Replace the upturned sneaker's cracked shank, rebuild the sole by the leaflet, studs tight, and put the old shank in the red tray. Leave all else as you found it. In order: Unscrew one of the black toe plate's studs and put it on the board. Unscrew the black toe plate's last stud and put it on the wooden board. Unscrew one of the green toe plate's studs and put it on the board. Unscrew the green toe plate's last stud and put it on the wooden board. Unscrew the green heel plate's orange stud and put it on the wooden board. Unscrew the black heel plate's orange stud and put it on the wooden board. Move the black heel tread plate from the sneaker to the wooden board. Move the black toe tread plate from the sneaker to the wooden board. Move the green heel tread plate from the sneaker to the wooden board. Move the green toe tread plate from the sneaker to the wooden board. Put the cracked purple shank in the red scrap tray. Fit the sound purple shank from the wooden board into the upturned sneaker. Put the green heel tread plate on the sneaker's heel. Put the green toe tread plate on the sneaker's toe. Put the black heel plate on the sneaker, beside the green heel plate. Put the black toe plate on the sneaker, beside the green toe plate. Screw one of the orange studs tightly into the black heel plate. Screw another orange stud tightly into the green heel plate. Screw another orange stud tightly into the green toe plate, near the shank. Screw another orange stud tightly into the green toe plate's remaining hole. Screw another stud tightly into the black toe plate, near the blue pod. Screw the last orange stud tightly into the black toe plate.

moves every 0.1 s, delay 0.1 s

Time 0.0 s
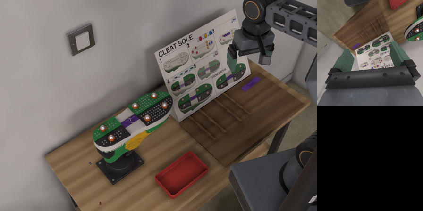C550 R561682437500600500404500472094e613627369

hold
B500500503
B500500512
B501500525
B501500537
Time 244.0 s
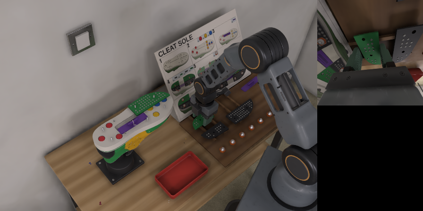C550 R539777458500600500564500423051e564655420

hold
hold
R500487500
R499473500
R494460501
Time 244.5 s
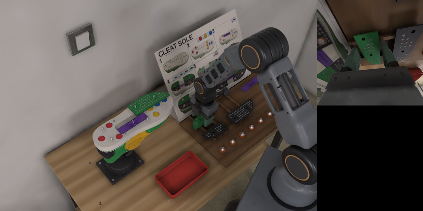C550 R538775458500600500564500423056e565653420

R487452502500500500503
R481445503
R476441504499500500504
R472439503
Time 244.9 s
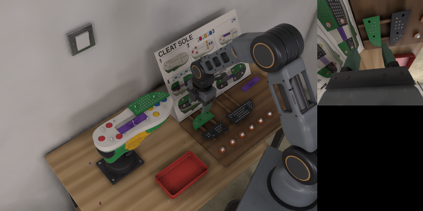C550 R533754459500600500564501423056e569644410

R469441500
R462448493
R455456486500500500504
R448470477
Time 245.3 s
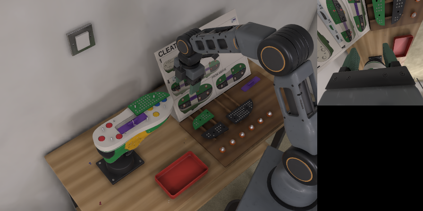C550 R519729459500600500564500423060e570639403

R445484470
R445495467
R449501468
R463507476
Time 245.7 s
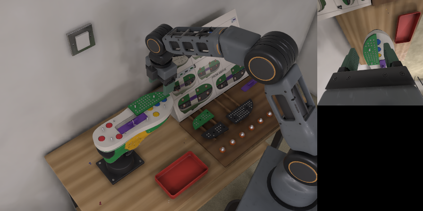C550 R496719447500600500564500423064e561642399

R478511485500500500503
R490508494
hold
hold
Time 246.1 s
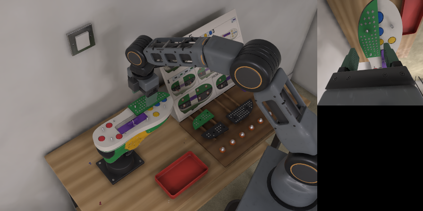C550 R484723440501600500564500423064e554647398

hold
hold
hold
R500510500
R501519499500501500500
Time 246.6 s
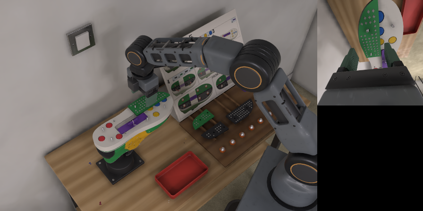C550 R484723440500600500564500423067e554647398

R501519499
R500513500
R500507500
hold
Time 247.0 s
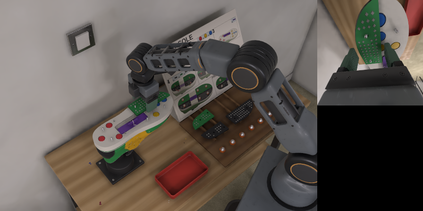C550 R484730440500600500563500422067e552648399

R500500500
R500500500500500500483
R500500500
hold
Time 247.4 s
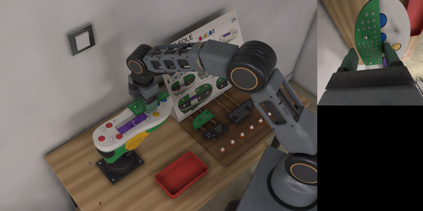C550 R485731439500600500563500422066e552648399

hold
hold
hold
R500500500500500500493
hold
R500500500500500500504
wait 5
R500487500
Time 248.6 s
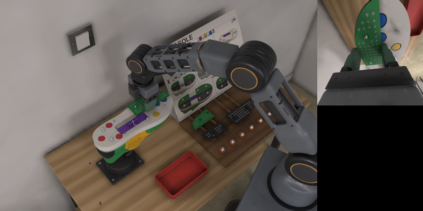C550 R484731439500600500563500422055e552648399

R503475502
R518474509
R534481517
R547489524
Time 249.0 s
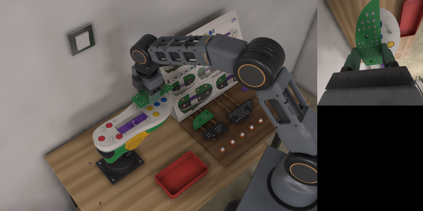C550 R490722442500600500563500422055e556645398

R555496528
R559500530
R559503530
R559508529
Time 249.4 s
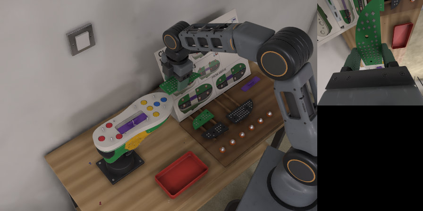C550 R514720454500600500563500422055e569638399

R557515529
R554525528
R550534526
R544543523
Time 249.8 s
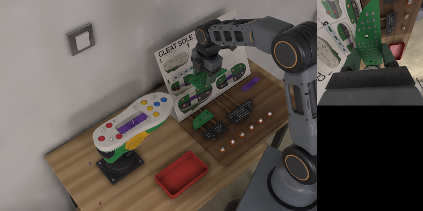C550 R539729466500600500563500422055e578636402

R538551521
R533556518
R530558516
R526557514
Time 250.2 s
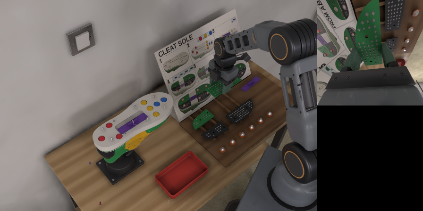C550 R556751475500600499563500422055e580643414

R522554512
R514546508
R506535503
R501521501
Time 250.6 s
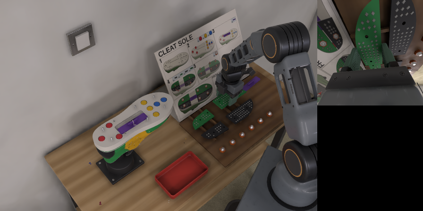C550 R564773479500600499563500422055e580654428

R500511500
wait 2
R500501500
hold
R500501500500499500510
hold
